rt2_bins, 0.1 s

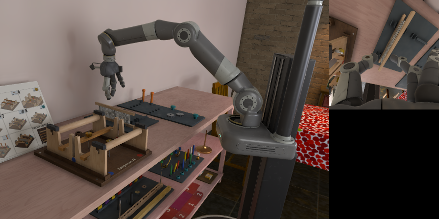R 713 -180 180, -5 -7 -100, -8 -99 7, 33, tips 0 -29 176, 30 122 159, 0 27 178, -30 126 156. Base. Camera 374 1137 543, 4 -95 -30, -99 -6 9

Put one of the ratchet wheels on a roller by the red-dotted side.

0 126 120 119 132 124 107 198 128 128 128 128 128 128 128 128 128 128 128 128 128 128 128
